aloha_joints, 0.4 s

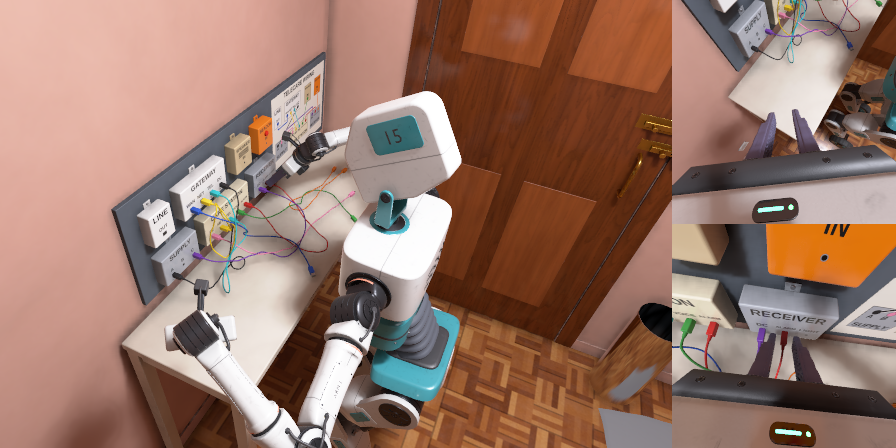R joints 117 58 -112 113 -111 63 61, 579 -267 133, 64 1 -77, 1 -100 0, 31. L joints 137 103 -93 109 -61 104 -30, 330 419 234, 38 -45 -81, -77 -64 0, 31. Torso joints 248. Base. Camera -147 877 1117, 29 -70 -66, -90 -43 6
[2.395, 1.798, -1.630, 1.905, -1.067, 1.815, -0.518, 0.24, 2.044, 1.009, -1.951, 1.977, -1.935, 1.102, 1.069, 0.24, 0.248, 0.000, 0.000, 0.000]

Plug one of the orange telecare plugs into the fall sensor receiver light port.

[2.396, 1.796, -1.630, 1.905, -1.067, 1.815, -0.516, 0.24, 2.178, 1.073, -1.949, 2.216, -1.944, 1.320, 1.321, 0.24, 0.248, 0.000, 0.000, 0.000]
